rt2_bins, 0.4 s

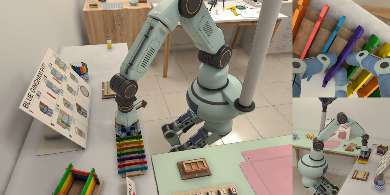R 435 213 33, 0 0 -100, 6 100 0, 16, tips 0 -16 146, 14 8 146, -14 8 146. Base. Camera 481 720 674, -18 -73 -66, -97 23 1

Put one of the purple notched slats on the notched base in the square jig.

0 128 128 128 128 128 128 249 128 132 128 122 125 128 134 125 128 128 128 128
